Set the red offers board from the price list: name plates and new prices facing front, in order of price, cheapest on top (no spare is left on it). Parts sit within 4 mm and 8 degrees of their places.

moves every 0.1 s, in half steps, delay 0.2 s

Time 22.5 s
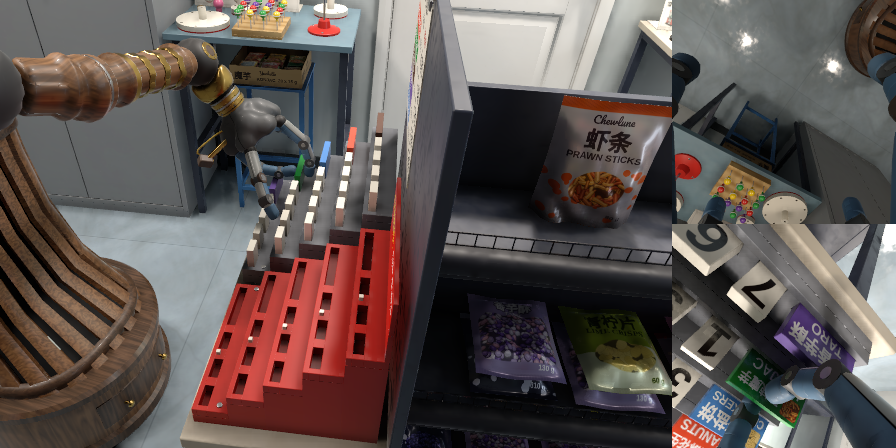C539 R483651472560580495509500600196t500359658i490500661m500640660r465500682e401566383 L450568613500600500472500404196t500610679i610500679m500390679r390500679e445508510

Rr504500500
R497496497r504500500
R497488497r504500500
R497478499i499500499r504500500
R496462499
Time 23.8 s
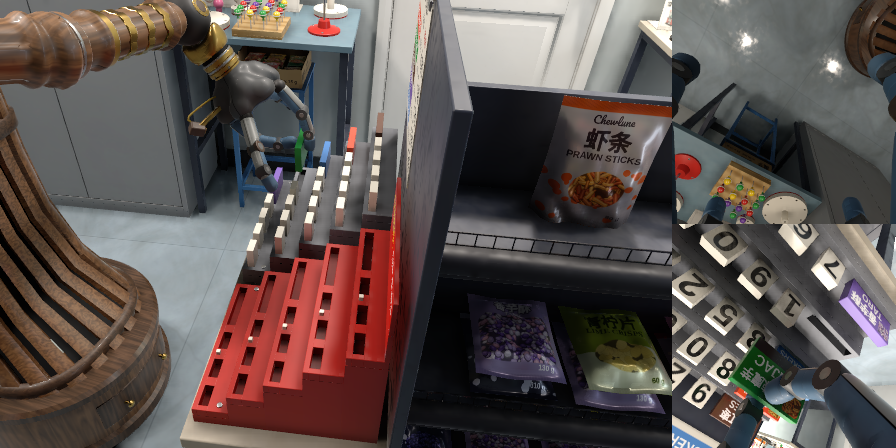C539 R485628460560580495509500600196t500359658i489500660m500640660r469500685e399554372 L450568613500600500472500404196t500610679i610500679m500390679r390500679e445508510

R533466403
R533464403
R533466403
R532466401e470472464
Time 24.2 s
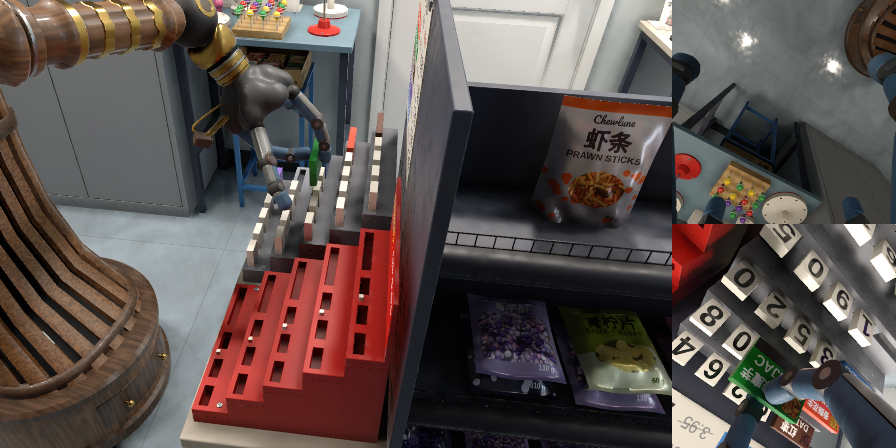C539 R493621438560580495509500600196t500359658i489500660m500640660r469500685e392546360 L450568613500600500472500404196t500610679i610500679m500390679r390500679e445508510

R532466401e471468466
R533466403
R533466403
R531464404
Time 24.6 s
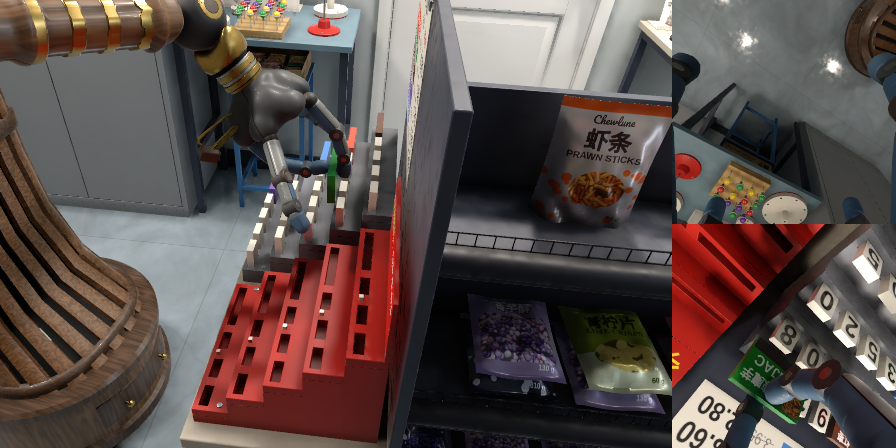C539 R502613414560580495509500600196t500359658i489500660m500640660r469500685e382538349 L450568613500600500472500404196t500610679i610500679m500390679r390500679e445508510

R532468405499502498500
R531486416e494492494
R528508432
R522530460
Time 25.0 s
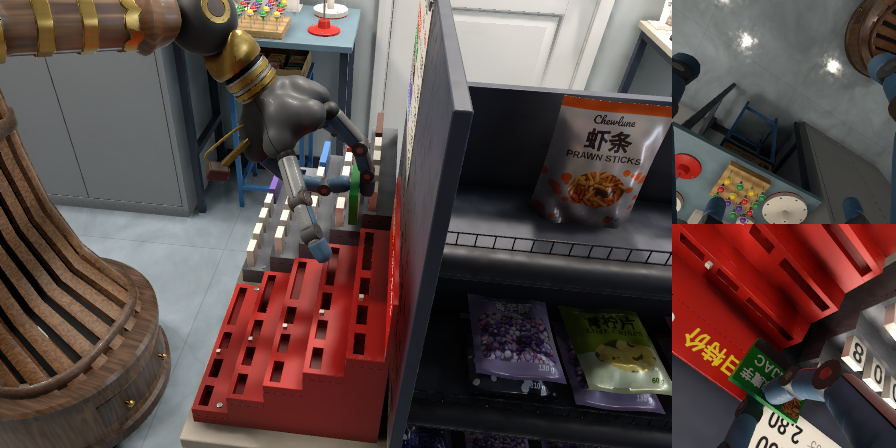C539 R509608394560580495509500600196t500359658i489500660m500640660r469500685e378535345 L450568613500600500472500404196t500610679i610500679m500390679r390500679e445508510

R512546487
R504542501
R499528503
R497512503
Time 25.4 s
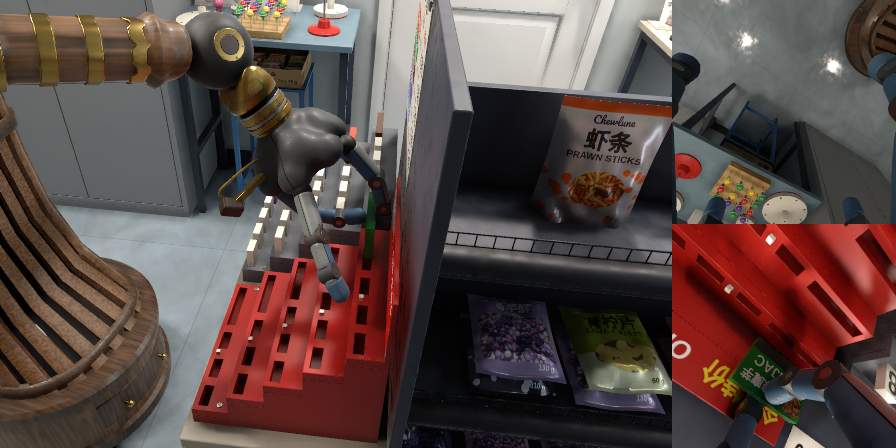C539 R513615388560580495509500600196t500359658i489500660m500640660r469500685e378538345 L450568613500600500472500404196t500610679i610500679m500390679r390500679e445508510

hold
hold
hold
hold
hold
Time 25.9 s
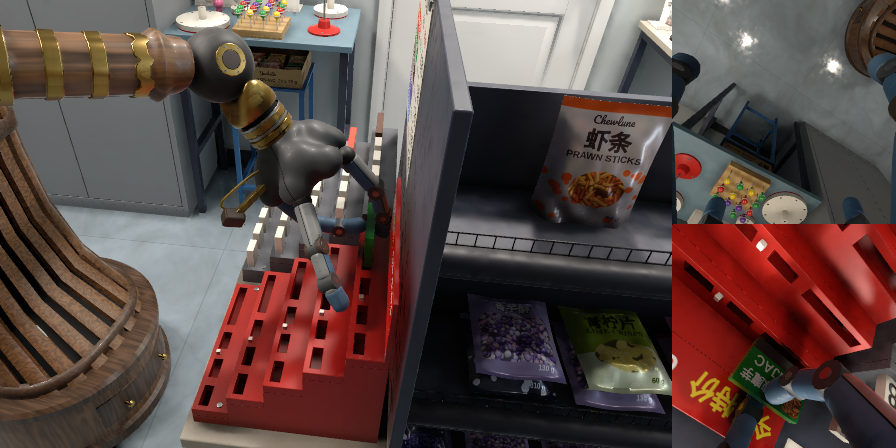C539 R513618389560579494509500600196t500359658i489500660m500640660r469500685e378541346 L450568613500600500472500404196t500610679i610500679m500390679r390500679e445508510

hold
R499496503
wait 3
R494500502494500500500
R494500502488500502500
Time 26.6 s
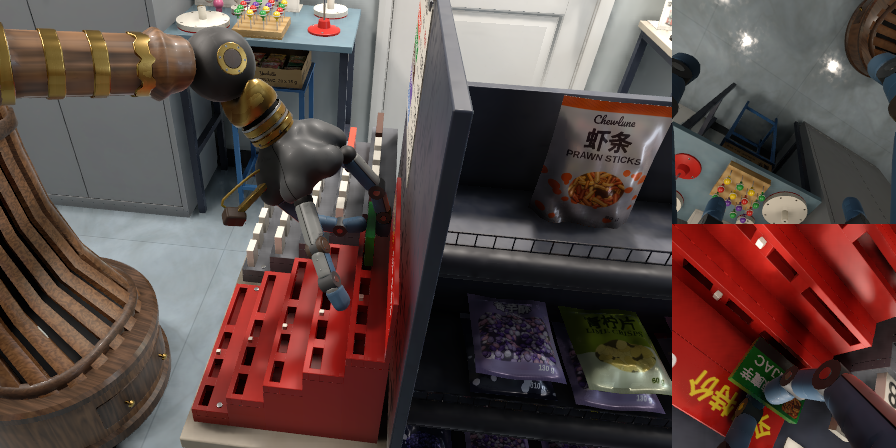C539 R513618389560579494509500600196t500359658i489500660m500640660r469500685e379541346 L450568613500600500472500404196t500610679i610500679m500390679r390500679e445508510

Re515490512
R498500501
R496504501
R496508501
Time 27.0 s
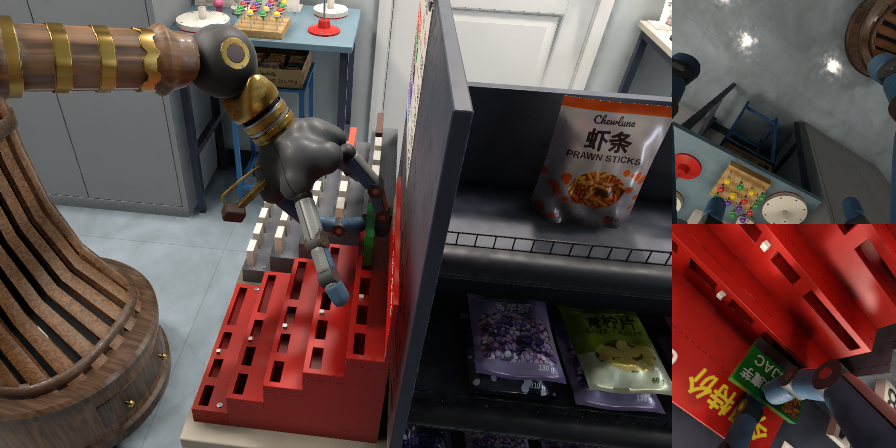C539 R513618389560580490509505599196t500359658i489500660m500640660r469500685e380539347 L450568613500600500472500404196t500610679i610500679m500390679r390500679e444508510

R497506503
R498502505
R499502503502500499500
R498506501506500498500
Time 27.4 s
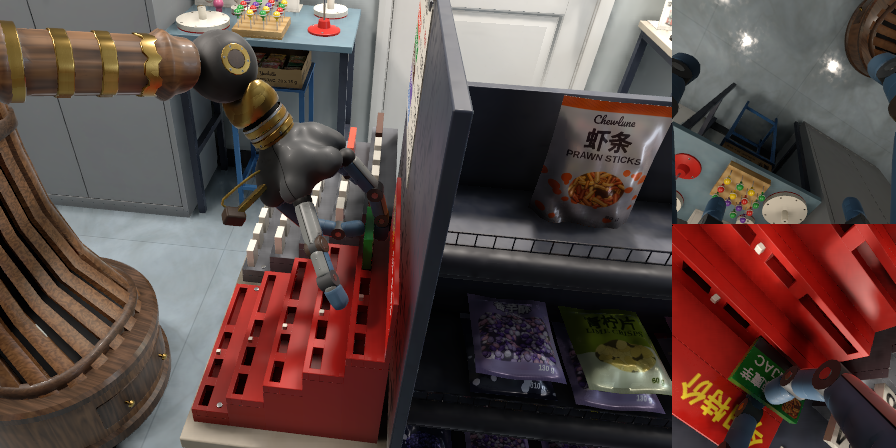C539 R513620389560580490509505599196t500359658i489500660m500640660r469500685e380540347 L450568613500600500472500404196t500610679i610500679m500390679r390500679e444508510

R497508497508500499500
R498508494508500499500
R499508496506500498500
R497508499504500499500
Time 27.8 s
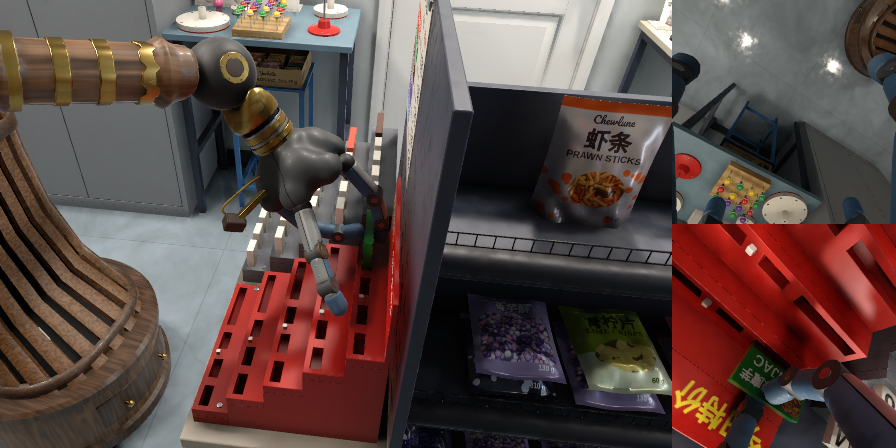C539 R513622389560580494509500600196t500359658i489500660m500640660r469500685e379543347 L450568613500600500472500404196t500610679i610500679m500390679r390500679e444508510

hold
hold
Ri501500501r496500500
Ri502500501
Ri503500501r496500500
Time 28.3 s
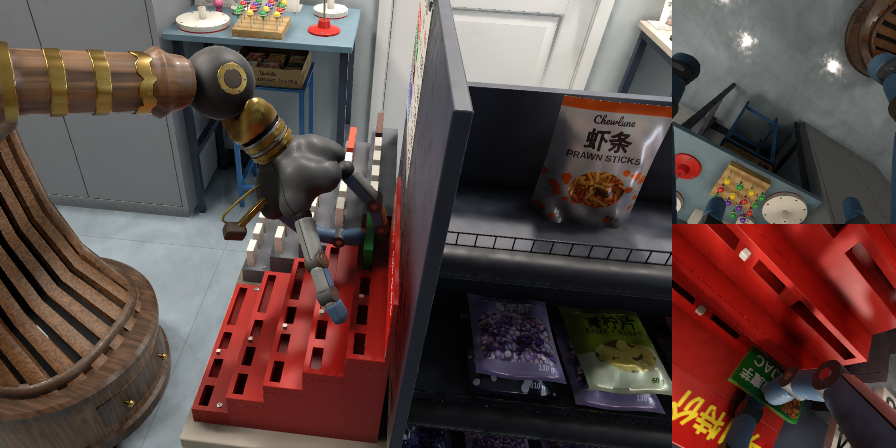C539 R513623389560580496509498600196t500359658i489500660m500640660r468500685e378544346 L450568613500600500472500404196t500610679i610500679m500390679r390500679e444508510

R498500501i501500500r496500500
Rr496500500
Ri499500500r496500500
Rr496500500
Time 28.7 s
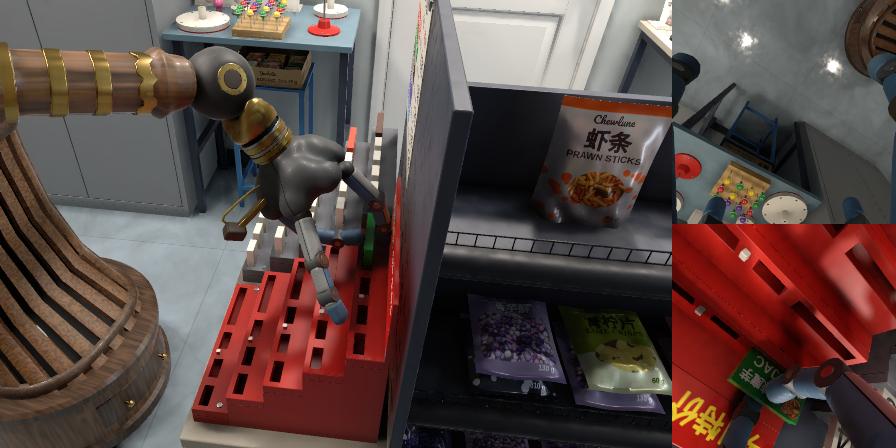C539 R513623389560580496509498600196t500359658i490500661m500640660r463500684e378545346 L450568613500600500472500404196t500610679i610500679m500390679r390500679e444508510

Rr496500500
Rr496500500
Rr496500500
Rr496500500
Rr496500500
R498496501r496500500
R496486499r496499499
R492474501
R490460502r496500499e501474497
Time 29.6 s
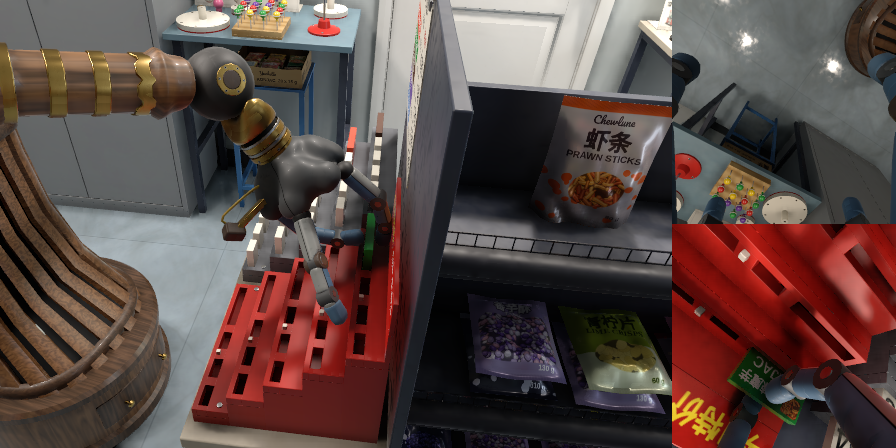C539 R513622389561579496509498600196t500359658i490500661m500640660r462500682e378544346 L450568613500600500472500404196t500610679i610500679m500390679r390500679e444508510

R487452505r496500499
R468464516r496501499
R449486529r496500499
R436518540
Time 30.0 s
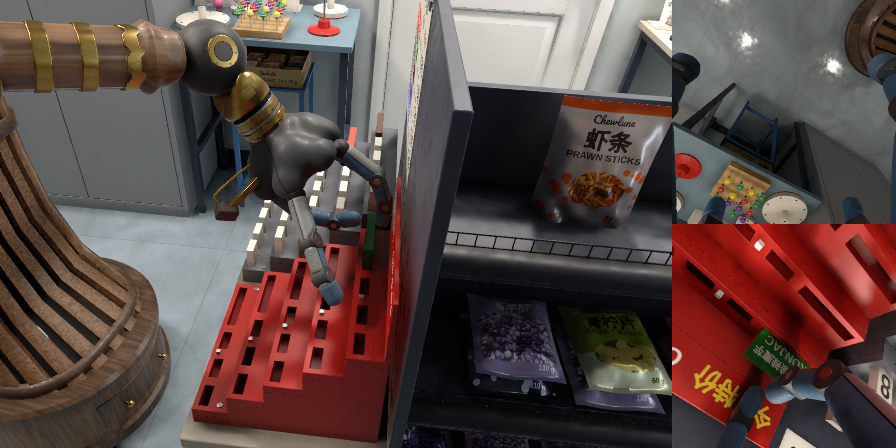C539 R509614390561579496509498600196t500359658i490500661m500640660r457500681e376539343 L450568613500600500472500404196t500610679i610500679m500390679r390500679e445508510

R430544547r499500499e484524491
R428554548498500501500e488532496
R429554549e486542497
R428556548e484546497
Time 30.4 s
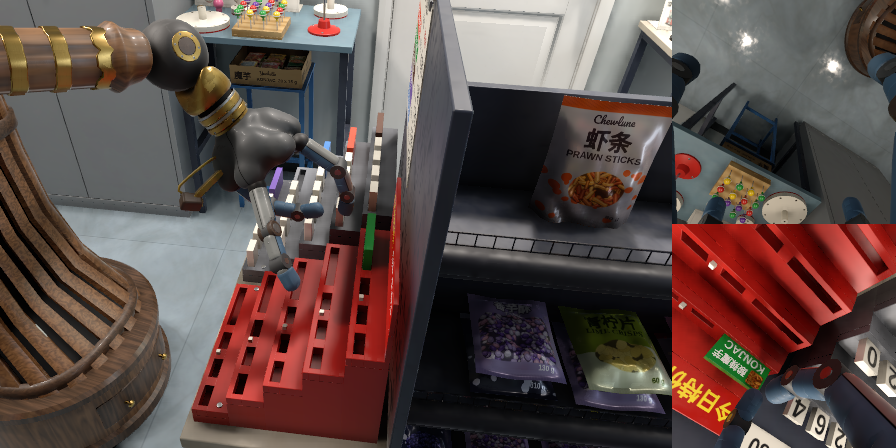C539 R496620398561579495510499600196t500359658i490500661m500640660r455500680e372541341 L450568613500600500472500404196t500610679i610500679m500390679r390500679e445508510

R428554548
R428554548
R428554548
R428554548
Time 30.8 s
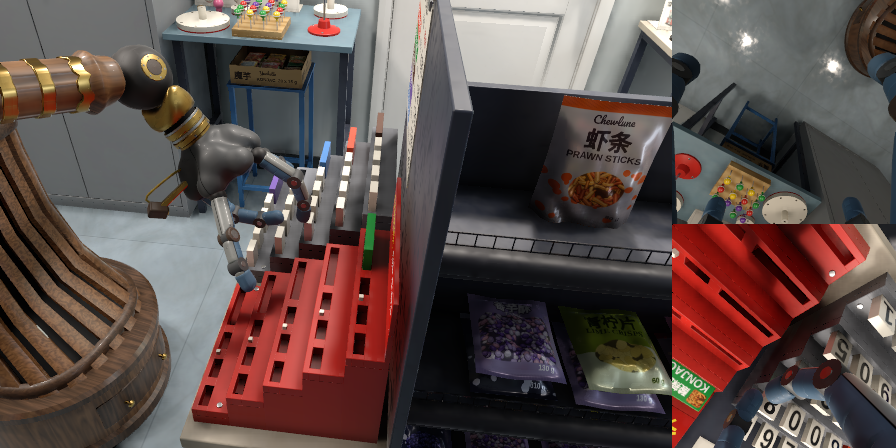C539 R479634410561579495509499600196t500359658i490500661m500640660r455500679e366554340 L450568613500600500472500404196t500610679i610500679m500390679r390500679e445508510

R434556546498498501500e493546511
R451564535e497544514
R472568523e498546518
R489562510
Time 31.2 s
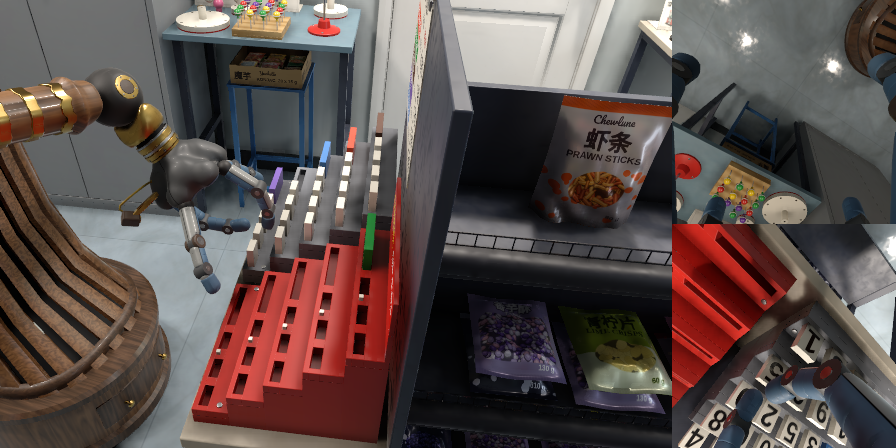C539 R466647419561579495509500600196t500359658i490500661m500640660r455500679e363565341 L450568613500600500472500404196t500610679i610500679m500390679r390500679e445508510

R499552503
R504536501
R504522501
R502510499
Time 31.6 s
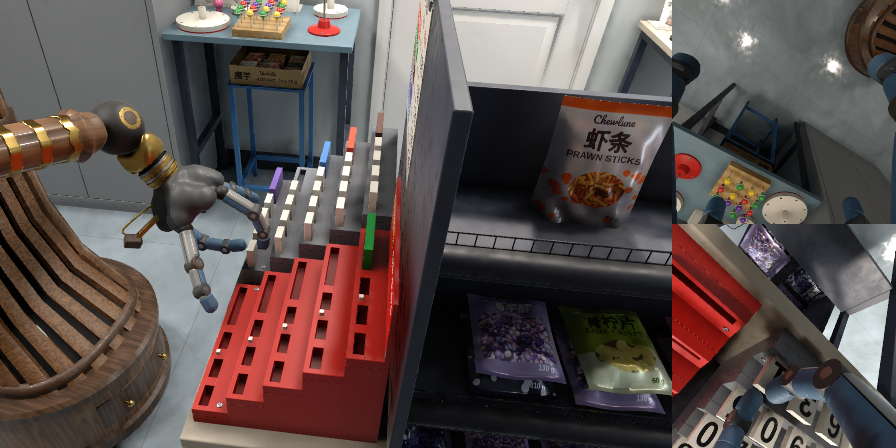C539 R465658420560580495509500600196t500359658i490500661m500640660r455500679e363572344 L450568613500600500472500404196t500610679i610500679m500390679r390500679e445508510

hold
R497498499
hold
hold
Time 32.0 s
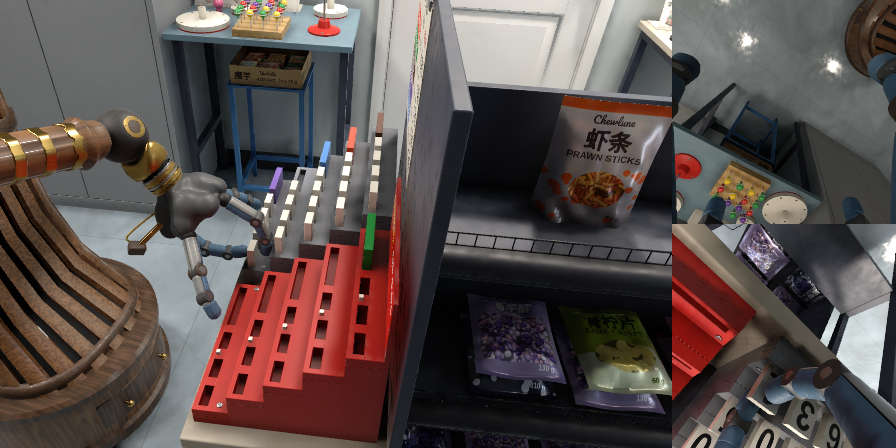C539 R466660420560580495509500600196t500359658i490500661m500640660r455500679e363573345 L450568613500600500472500404196t500610679i610500679m500390679r390500679e445508510

Rr504500501
hold
Rr504500501
Rr504500501
Rr504500501
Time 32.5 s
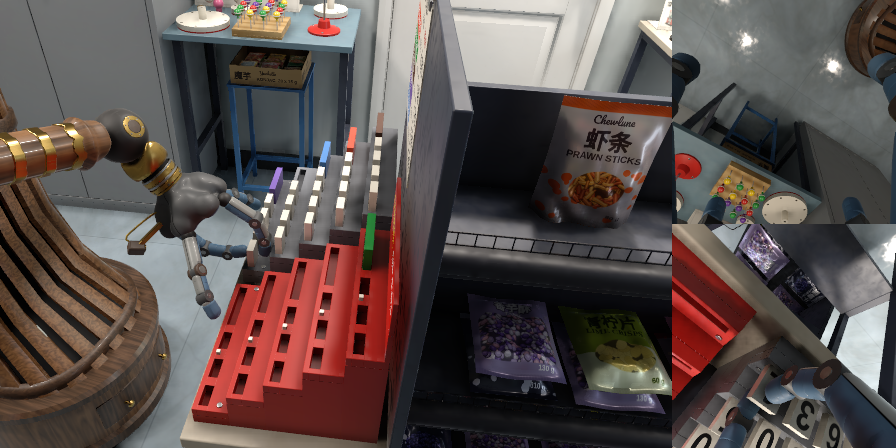C539 R466660420560580495509500600196t500359658i490500661m500640660r458500680e363573345 L450568613500600500472500404196t500610679i610500679m500390679r390500679e445508510

Rr504500501
Rr504500501
Rr504500501
Rr504500501
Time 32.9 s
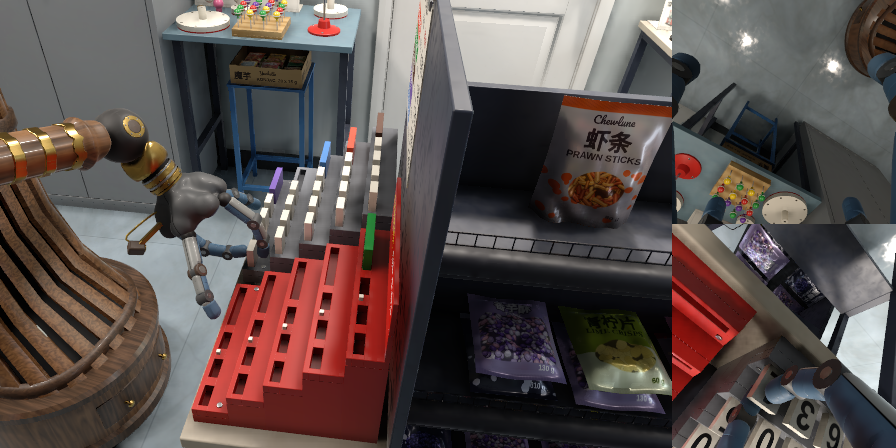C539 R466660420560580495509500600196t500359658i490500661m500640660r463500682e363573345 L450568613500600500472500404196t500610679i610500679m500390679r390500679e445508510

Rr504500500
Rr504500500
Rr504500500
R498496501r504500500
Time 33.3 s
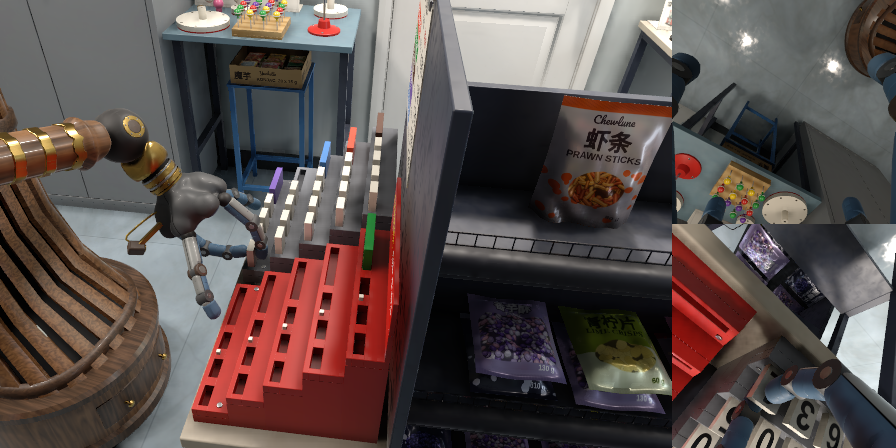C539 R466660420560580495509500600196t500359658i490500661m500640660r467500683e363573345 L450568613500600500472500404196t500610679i610500679m500390679r390500679e445508510

R498490501i499500499
R498480501r504501500
R496464501i498500498
R494450502r505501500
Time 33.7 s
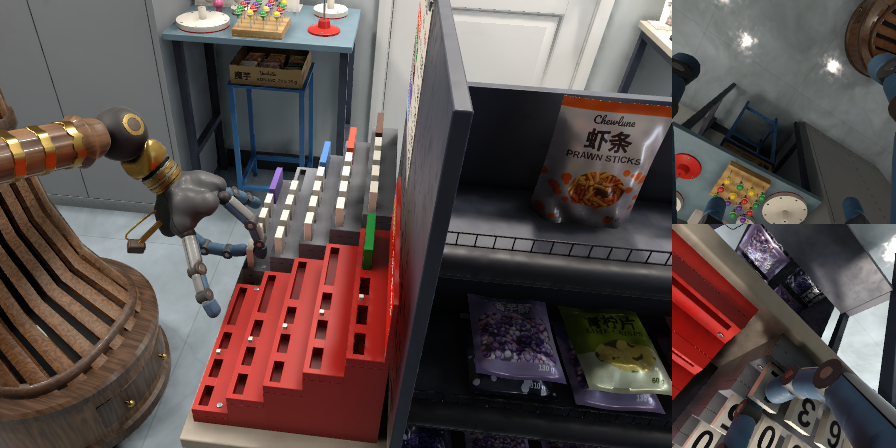C539 R466658420560579495509500600196t500359658i490500661m500640660r468500684e363572344 L450568613500600500472500404196t500610679i610500679m500390679r390500679e445508510

R493436498i498500497r506501499e508460486
R495424493i497500497e507450485
R516426473e505446483
R540432451e505440483
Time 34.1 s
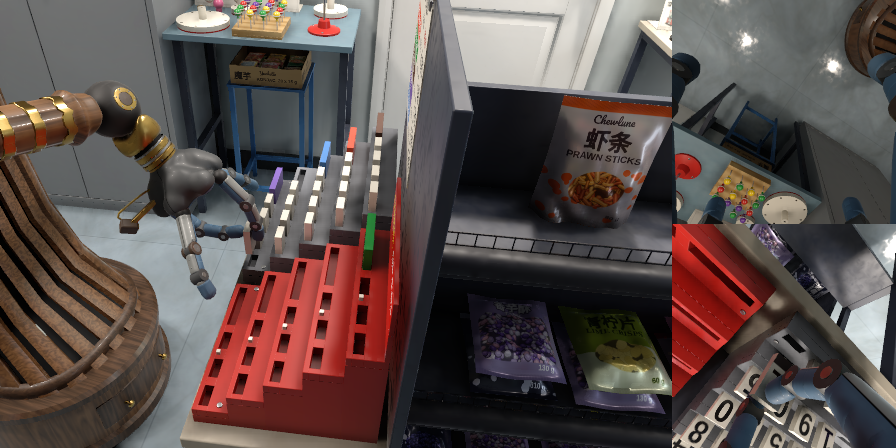C539 R465645420561579495509500600196t500359658i490500660m500640660r470501685e363564341 L450568613500600500472500404196t500610679i610500679m500390679r390500679e445508510

R554440438
R559446434
R561448433
R561446433
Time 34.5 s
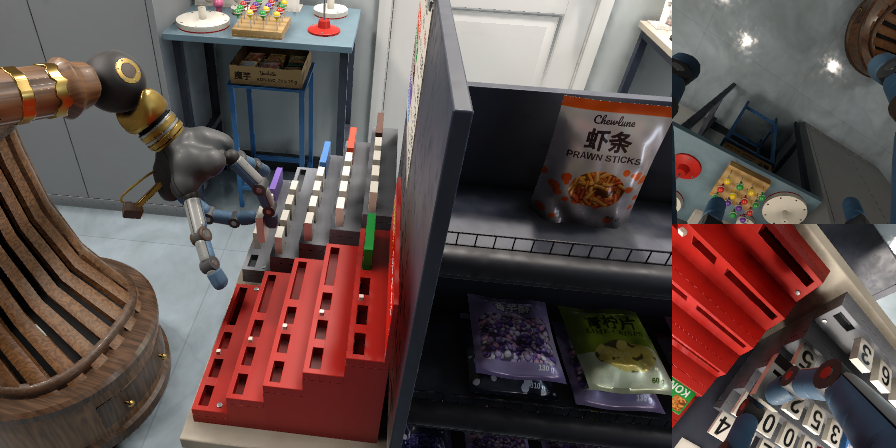C539 R474633409560580495509500600196t500359658i490500660m500640660r470501685e363554338 L450568613500600500472500404196t500610679i610500679m500390679r390500679e445508510

R559448434
R559448434
R561448433e517456505
R561448433
